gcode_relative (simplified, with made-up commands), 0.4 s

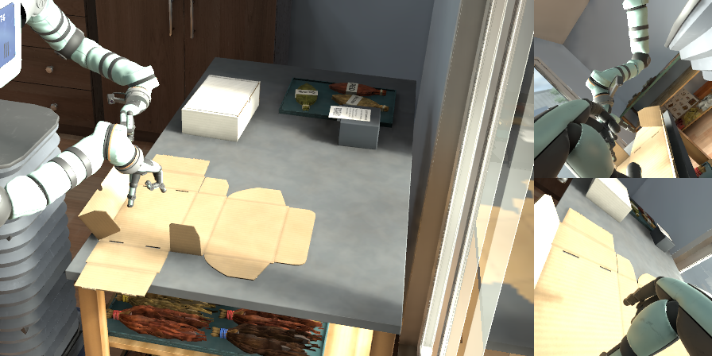R 436 -15 76, 0 0 -100, 56 83 0, 56, tips 13 -8 104, 13 84 105, 5 37 62. L 324 149 111, 11 -59 -80, -16 78 -60, 27, tips 13 -12 91, 13 -67 92, 5 -36 63. Base. Camera 942 -1353 982, -15 84 -51, 98 20 4

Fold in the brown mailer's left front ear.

T1 G91 G1 X-0.4 Y-0.9 Z-11.6 A0.0 B0.0 C0.0 S55.1
T2 G91 G1 X-2.8 Y0.0 Z-4.1 A0.0 B0.0 C0.0 S27.3
